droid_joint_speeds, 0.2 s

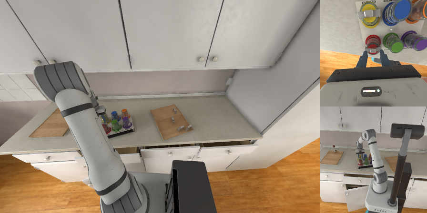R joints 53 30 102 0 49 15, 381 -424 157, -1 1 -100, -93 -38 1, 36. Torso joints 587. Base. Head -87 41. Camera -72 66 742, 4 -75 -66, -100 -5 0

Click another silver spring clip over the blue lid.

[0.13, -0.20, -0.03, 0.01, 0.24, 0.31, 0.67, 0.000, 0.000, 0.000, 0.00, 0.00, 0.00]
